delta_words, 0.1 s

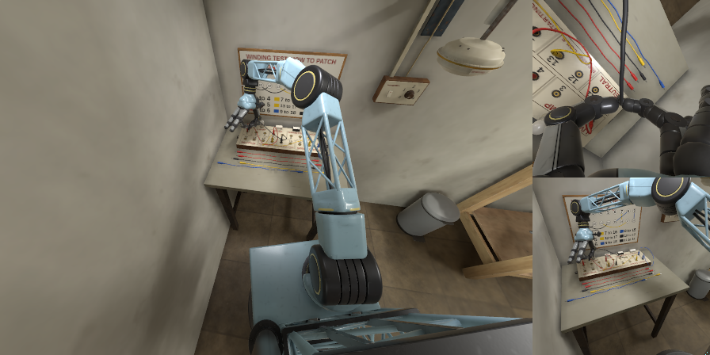R -99 639 808, -10 93 -37, -75 -31 -59, 4, tips 0 -16 157, 30 125 156, 0 11 159, -30 122 160. Base. Camera 787, 0 81 59, 100 0 0

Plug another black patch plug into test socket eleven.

R right 3 down 20 away 28 tipaway 2 ccw 4 tipright 10 close 4t500511493i500500500m500483488r500504496 B500500500
